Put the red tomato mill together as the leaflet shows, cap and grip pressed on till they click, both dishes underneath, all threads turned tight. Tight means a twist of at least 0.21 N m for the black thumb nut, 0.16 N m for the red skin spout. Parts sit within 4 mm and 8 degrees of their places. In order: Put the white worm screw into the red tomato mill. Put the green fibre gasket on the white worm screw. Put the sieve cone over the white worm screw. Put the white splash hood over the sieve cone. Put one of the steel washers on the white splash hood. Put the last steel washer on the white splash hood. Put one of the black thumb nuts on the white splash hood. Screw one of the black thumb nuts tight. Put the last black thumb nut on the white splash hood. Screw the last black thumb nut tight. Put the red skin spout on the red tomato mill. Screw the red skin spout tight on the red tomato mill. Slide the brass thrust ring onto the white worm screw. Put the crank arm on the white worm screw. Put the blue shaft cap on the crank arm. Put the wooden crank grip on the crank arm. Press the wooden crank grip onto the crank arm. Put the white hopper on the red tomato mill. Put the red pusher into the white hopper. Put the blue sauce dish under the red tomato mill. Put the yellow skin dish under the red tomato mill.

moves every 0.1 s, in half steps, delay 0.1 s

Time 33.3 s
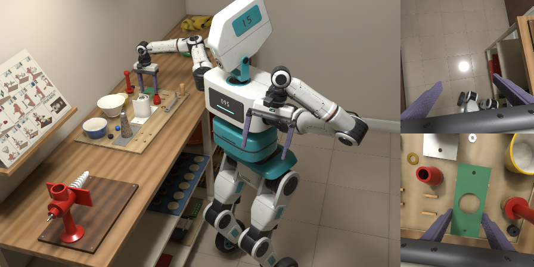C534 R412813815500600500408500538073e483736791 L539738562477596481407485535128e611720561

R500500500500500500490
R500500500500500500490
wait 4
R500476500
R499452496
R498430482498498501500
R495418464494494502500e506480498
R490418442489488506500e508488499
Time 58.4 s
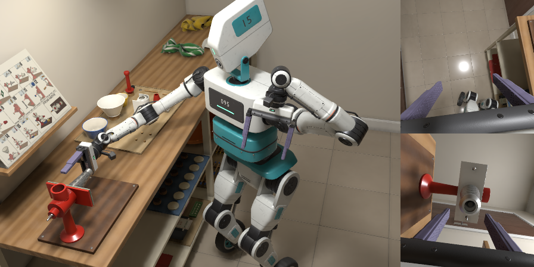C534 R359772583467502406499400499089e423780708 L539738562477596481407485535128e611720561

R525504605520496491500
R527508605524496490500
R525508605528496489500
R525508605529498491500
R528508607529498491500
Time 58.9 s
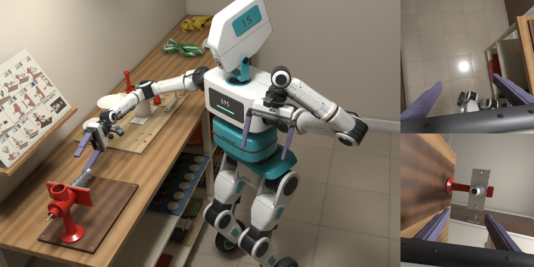C534 R366774611469523408491403478089e421765740 L539738562477596481407485535128e611720561

R528510607529498491500
R526508607529500491500
R526508607529500491500
R528506609529500491500
R530506608529500491500
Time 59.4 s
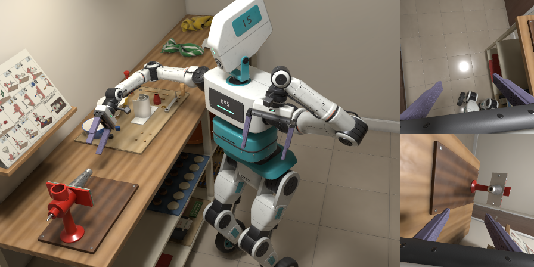C534 R373777641472549417483413454089e430751761 L539738562477596481407485535128e611720561

R530506608530500490500
R530504608530502490500
R531502610530502490500
R531500610529502491500
R531500610529502491500
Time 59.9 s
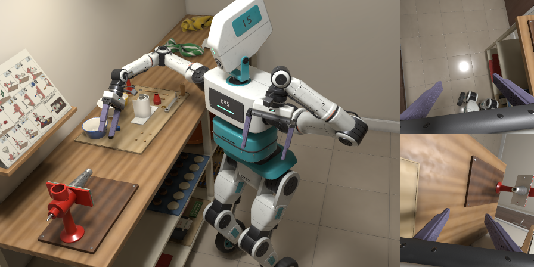C534 R381779671475572435475430433089e443738775 L539738562478596481407485535128e611720561

R533498609530502490500e544474526
R533496611531502492500e543478522
R531494612531502492500
R533492611530502490500
R533492611529502491500
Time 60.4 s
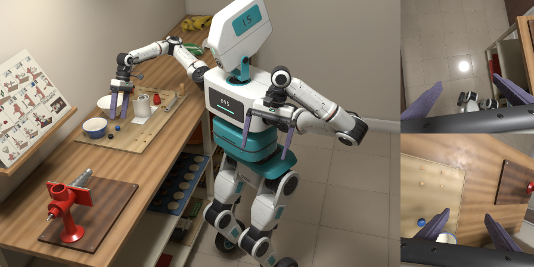C534 R390779701479588458468453417089e456729782 L539738562477595481407485535128e611720561

R533490611529502491500
R533488611530502490500
R533488611530502490500
R533486611529502491500
R533488611529502491500
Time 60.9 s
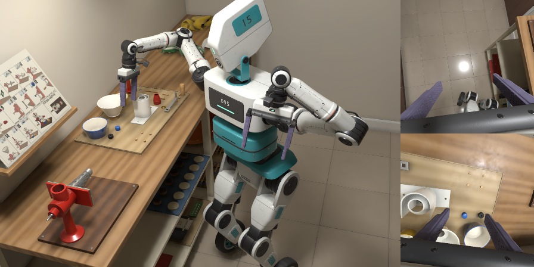C534 R399776731486598484463480409089e469722785 L539738562478596481407485534128e611720561

R532492607527502492500
R528508594517502495500
R522526575510500497500
R513540542
R504542511
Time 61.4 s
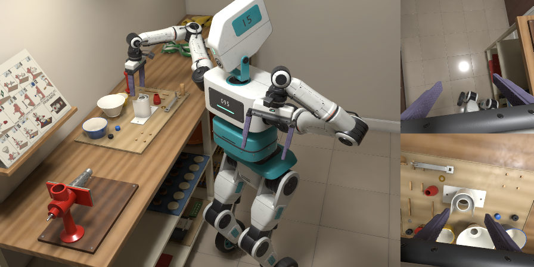C534 R407777758492600502461499408089e481717787 L539738562477595481407485535128e611720561

R500528500
hold
hold
hold
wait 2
R498498501
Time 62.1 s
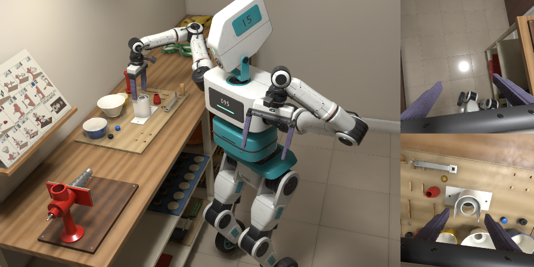C534 R408783760492600503462500408089e482718787 L539738562477595481407485535128e611720561

hold
hold
hold
R498522501
R497544499499500498500
R500554500
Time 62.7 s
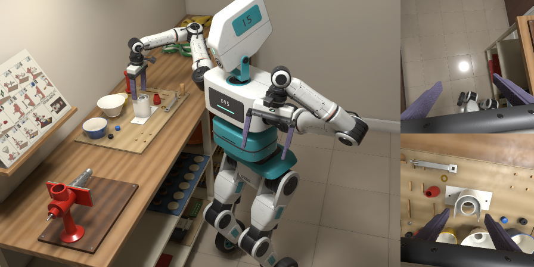C534 R407785760492600503461500408089e482718787 L539738562477595481407485535128e611720561

R501556502e495516504
R500554500e495514504
R499546498
R500526500
hold
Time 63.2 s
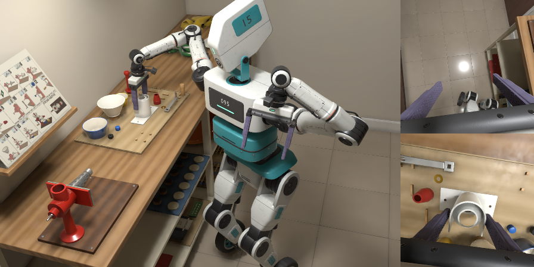C534 R407799760493600503461500408089e480721788 L539738562477595481407485535128e611720561

hold
R500500500500500500460
R500500500500500500460
R500500500500500500460
hold
R500500500500500500460
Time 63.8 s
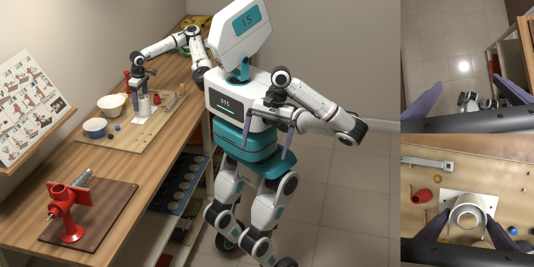C534 R407800760493600503462500408076e480721788 L539738562477595481407485535128e611720561

R500500500500500500490
R500500500500500500490
R500500500500500500490
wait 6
R500476500
R498452494
R492442469494506500500
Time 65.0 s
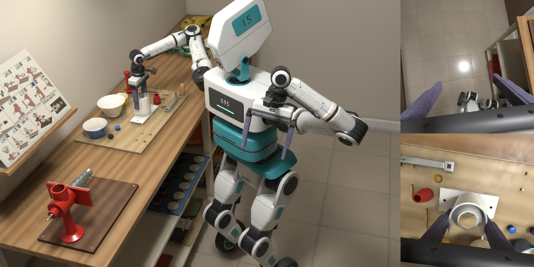C534 R407797760493600503462500408073e480721788 L539738562478596481407485535128e611720561

R486444437483512499500
R482456416477516499500
R481470407472520498500
R482480405468522498500
R482484405467522496500
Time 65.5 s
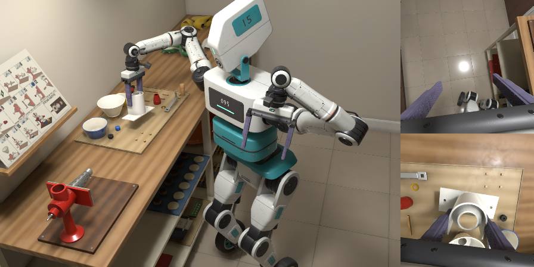C534 R403785740493599485449484416073e474722787 L539738562478595481407485535128e611720561

R482486405467522496500
R483488407467520496500
R485490408468520493500
R486492410468520493500e473524496
R486492410468520493500
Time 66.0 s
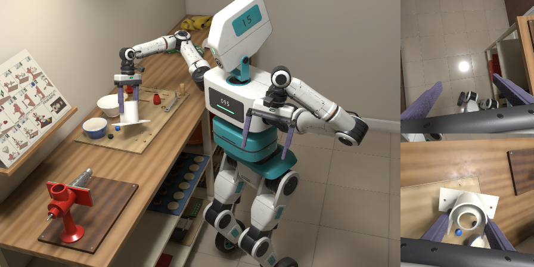C534 R399782714492591458432465436073e466726786 L539738562477595481407485535128e611720561

R488490409468520491500
R489492411467520489500
R489494411467518489500
R489494413467518489500
R489492413467518489500
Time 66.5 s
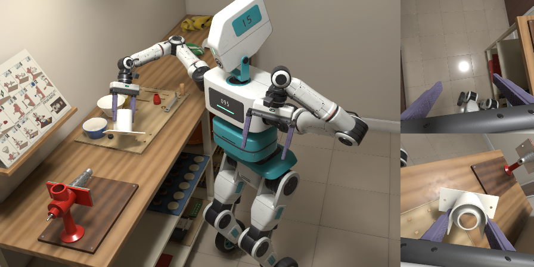C534 R396780689490575435418457462073e459731784 L539738562477595481407485535128e611720561

R490494415469518489500
R490494415469518489500
R490496415469518487500
R490496415469518487500
R490494415469516487500
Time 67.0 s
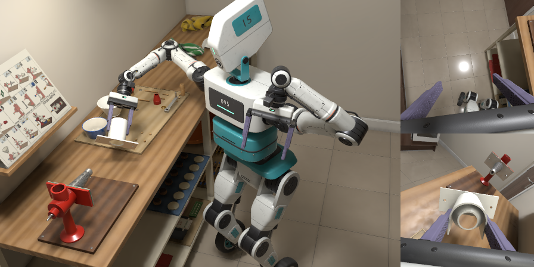C534 R393778666485554417409460490073e451735780 L539738562477595481407485535128e611720561

R489494418468516485500
R489496418468516485500
R488496416470516484500
R486496416470518484500
R482496418470518484500
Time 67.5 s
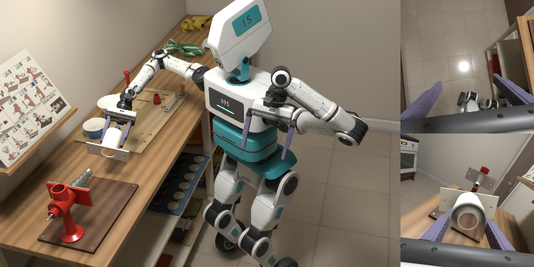C534 R389777642478531408404476514073e439743772 L539738562477595481407485535128e611720561

R483496419470516484500e451530446
R482494418470514484500e448518437
R479494414474514485500e450520428
R474496412479512488500e454526420
R472502419489508493500e460518420
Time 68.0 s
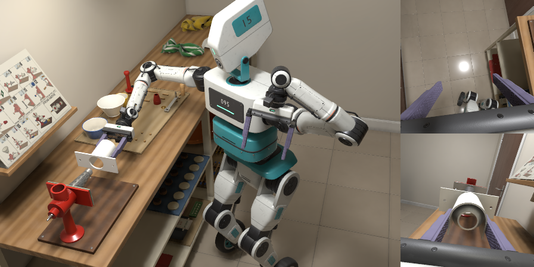C534 R384776619468511406405497532073e426751756 L539737562478595481407485535128e611720561

R474500424e466506425
R473500429e471502429
R473500429e476506426
R473500429e480506424
R474500431e485502431
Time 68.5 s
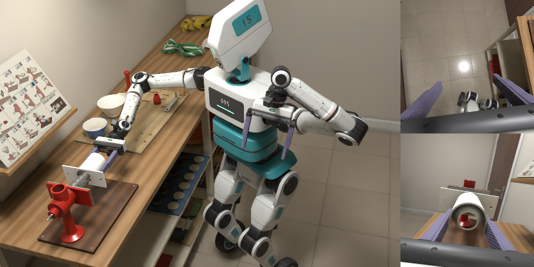C534 R377776598466508406406500534073e417754735 L539737562477595481407485535128e611720561

R477500442e489504440
R484500455e496508453
R490498474e497502471
R494502489e500504487
R497500497e501504496
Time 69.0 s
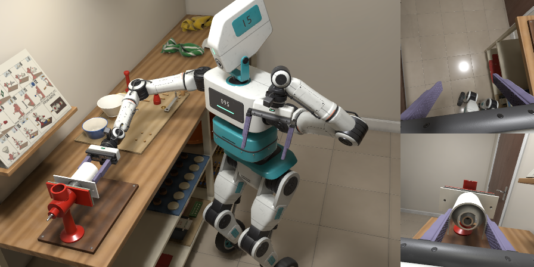C534 R373776586466508406406500534073e415755720 L539738562477595481407485534128e611720561

hold
hold
hold
R500498500499500503500
R499496498
R498498492
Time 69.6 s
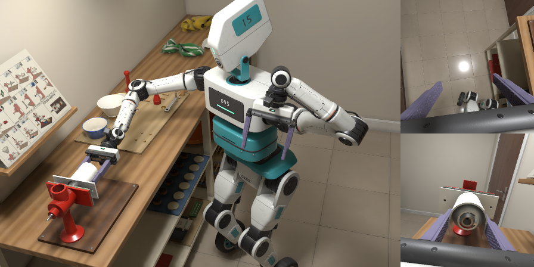C534 R372776585466508406406499534073e415756720 L539738562477596481407485534128e611720561

R498498488
R496500487
R496498489
R498498492
hold
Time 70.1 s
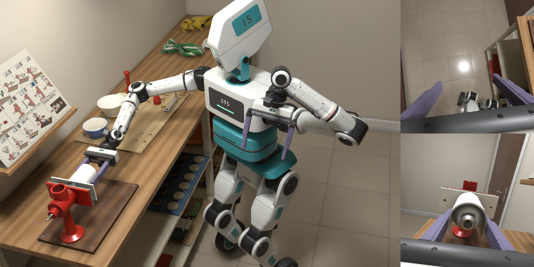C534 R372776583466508406406499534073e415757717 L539738562478596481407485534128e611720561

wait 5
R503498501
hold
hold
hold
R494500489
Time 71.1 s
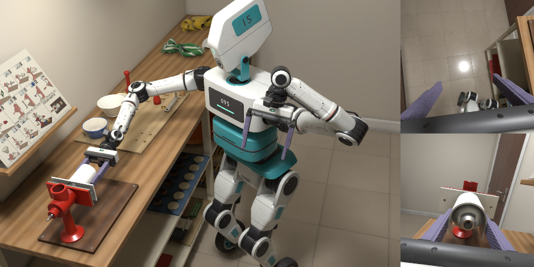C534 R372775582466508406406499534073e415756717 L539738562478596481407485535128e611720561

R491500480
R493500477
R495500483
R497500490
hold
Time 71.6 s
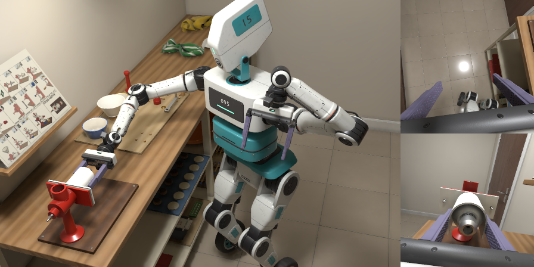C534 R370775578466508406406499534073e415758712 L539738562478596481407485534128e611720561

R499498498
hold
R499498498500500500510
hold
hold
hold
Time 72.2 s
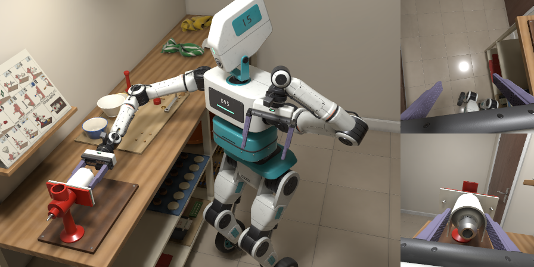C534 R370775578466508406406499534083e415757712 L539738562477595481407485534128e611720561

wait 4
R500502500
hold
hold
hold
R509500522
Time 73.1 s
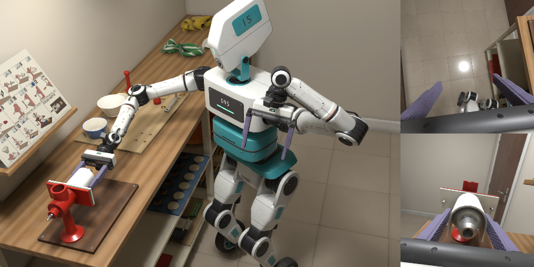C534 R370775578466508406406499534083e415758712 L539738562477595481407485535128e611720561

R517500547
R521498567
R526500576500498500460
R524506589503498501460
R521510600507496502460
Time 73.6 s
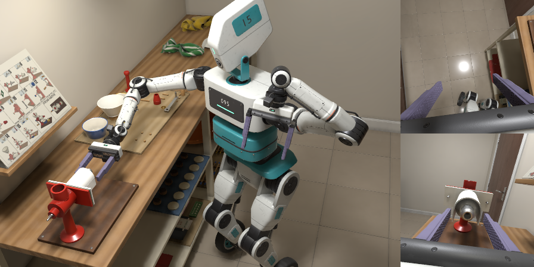C534 R375776593466508406406499534082e416755726 L539738562477596481407485535128e611720561

R517514606516492505460
R515518606525488507475
R515520606530486507500
R517520608530484507500
R518520610532486507500
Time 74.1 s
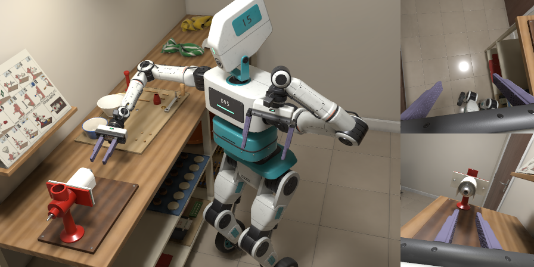C534 R379780623473525407404488524043e423747751 L539738562477596481407485534128e611720561

R521520611532486507500
R522518610532486507500
R525518612532486507500
R523516612532486507500
R523514612533486506500
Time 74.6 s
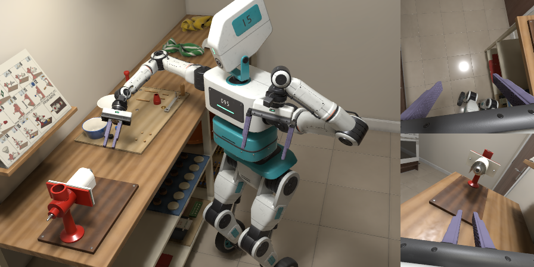C534 R386785653482549415403476507026e438744771 L539738562477596481407485535128e611720561

R525512612533486506500
R526512614533486506500
R524512616533486506500
R524510616535486506500
R524510616535486504500
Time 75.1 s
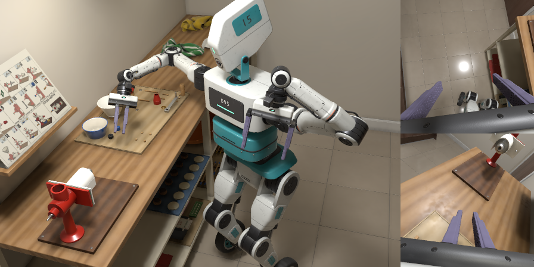C534 R392788684487571431405471487026e453745782 L539738562477596481407485535128e611720561

R522508617535486504500e537504518
R519508618534486502500e532502515
R517506620534484502500e526500510
R517506620534484502500
R515506619534486502500
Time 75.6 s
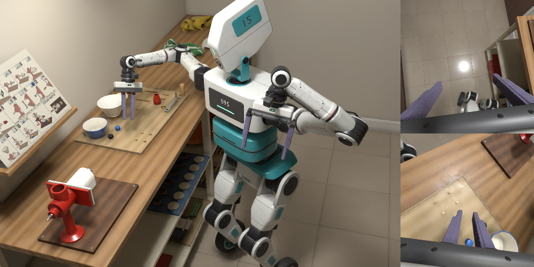C534 R398790715492588454410474466026e464745787 L539738562478596481407485535128e611720561

R513508622535486499500
R512508622535484497500
R505510622535484497500e509494503
R503510621535484497500
R498514620532486496500
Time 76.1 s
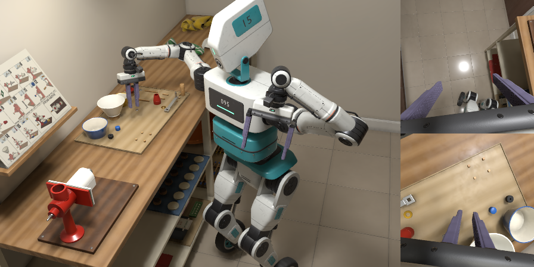C534 R401792748497598482416488447026e470743789 L539738562477595481407485534128e611720561

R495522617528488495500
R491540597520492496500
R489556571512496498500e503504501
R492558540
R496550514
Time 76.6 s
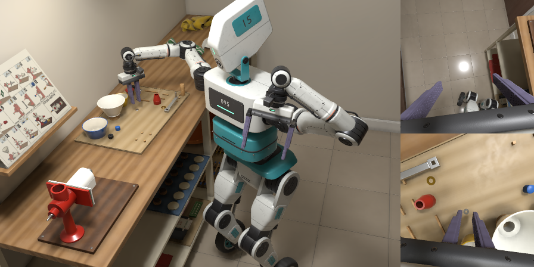C534 R399803772501600499420500439026e472741789 L539737562477595481407485535128e611720561

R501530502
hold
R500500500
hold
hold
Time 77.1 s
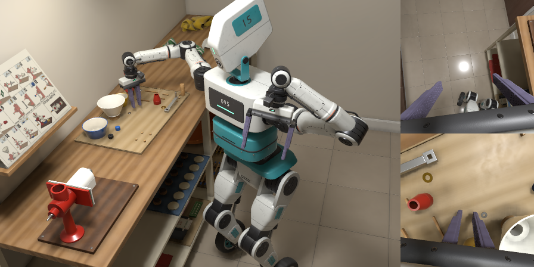C534 R399808773501600500420500440026e472741789 L539738562477595481407485534128e611720561

hold
R497494499500506500500
R497490497498516501500
R497490497498526501500
R497490499500534500500
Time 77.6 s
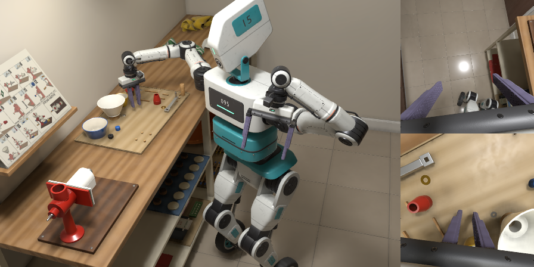C534 R399806773500600499416500446026e472741789 L539738562477596481407485535128e611720561

R497490497501536502500
R497492497499538503500e503506501
R495492497498538501500
R495492497498538501500
R496492495498538501500
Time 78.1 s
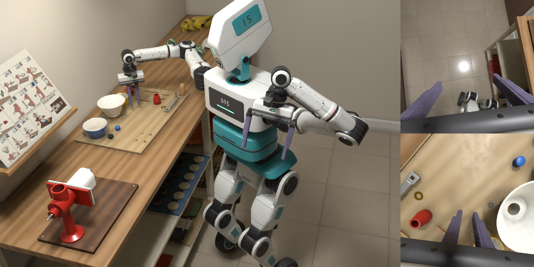C534 R398804772499600498402499479026e472741789 L539738562477595481407485535128e611720561

R494490495498538501500
R494492495500538500500
R494494495500538500500e493502498
R494494495500536500500
R492492494498536501500
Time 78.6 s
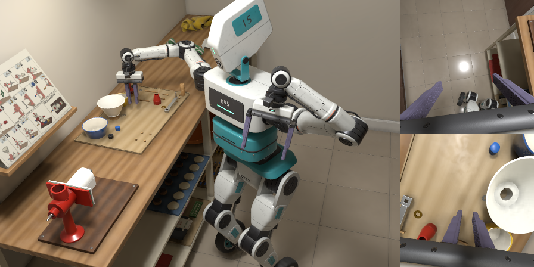C534 R396802771498600498401498516026e471740789 L539738562478596481407485534128e611720561

R492494494498538501500
R492496494500538500500
R492496494500538500500e489504497
R492496494500538500500e493506498
R492496494500538500500e493504498
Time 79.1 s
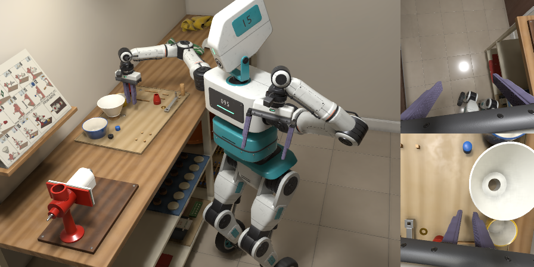C534 R394800769497600499413498550026e469740788 L539737562477595481407485535128e611720561

R492498494500538500500
R491498492498538501500
R492500494498538501500
R492500494500538500500
R491502492499536498500
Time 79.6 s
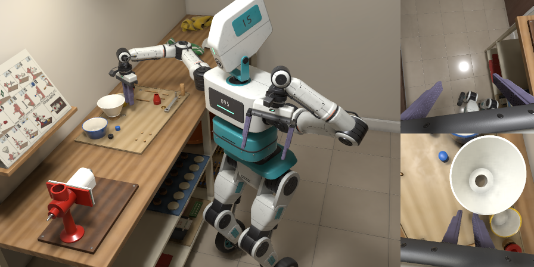C534 R392800768497600499437499578026e466740788 L539738562477595481407485535128e611720561

R491510492499534498500
R492518494500530500500
R495532497500518500500
R497542499
R500530500
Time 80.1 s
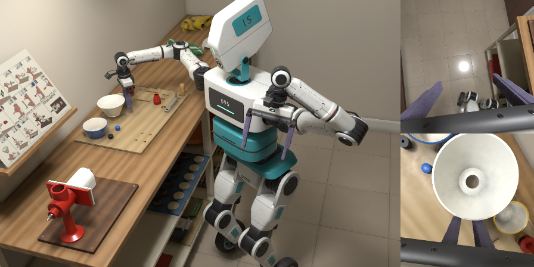C534 R390805766498600500458500591026e464740787 L539738562477595481407485535128e611720561

Re503506501
hold
hold
R500514500498500501500
R500526500
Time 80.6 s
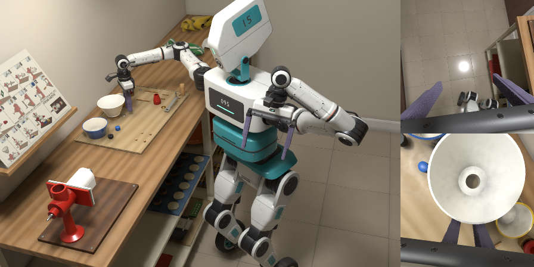C534 R390808766497600499458500591026e464741787 L539738562477596481407485535128e611720561

R501528502
R500526500
R500516500
hold
R500504500500500500492
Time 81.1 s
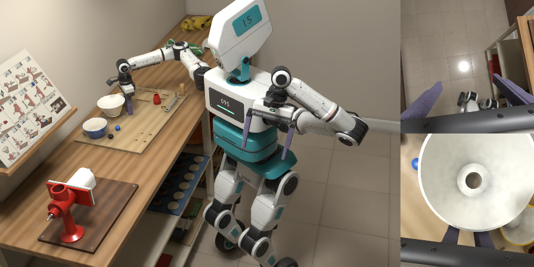C534 R390814766497600499458500591026e464740787 L539738562477595481407485535128e611720561

hold
hold
R500506500500500500492
hold
R500506500500500500495
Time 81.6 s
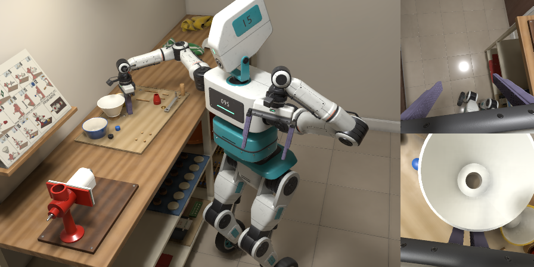C534 R390814766497600499458500591012e464740787 L539738562477595481407485535128e611720561

hold
R500506500500500500497
hold
hold
R500498500499502504526
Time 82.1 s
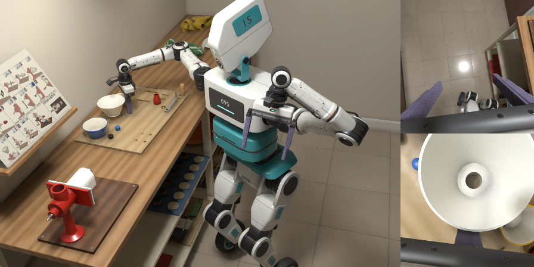C534 R390814766497600499458500591000e464740787 L539738562477595481407485534128e611720561

R499490498497502509500
R494488495492504519500
R492492494490506526500e554514517
R489496493488506529500
R487498492487506531500
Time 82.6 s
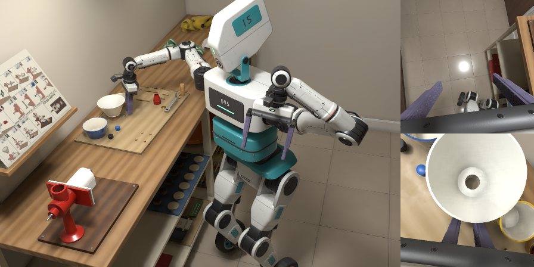C534 R389812765481598493462499592026e472742789 L539737562477595481407485535128e611720561

R489496491488506533500
R489494491488506533500
R489494491487506531500
R489494493488506529500e554534500
R492496494491506524500e546530498
